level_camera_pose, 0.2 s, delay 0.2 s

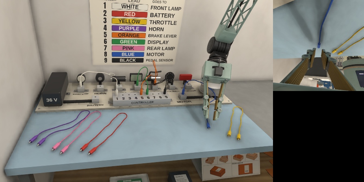R 369 504 725, -15 74 -66, 98 0 -22, 26. Base. Camera 1414, 3 49 87, 100 -6 0
R592626431485574434598500478026 B500500500

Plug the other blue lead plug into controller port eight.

R592633432486574434598500479026
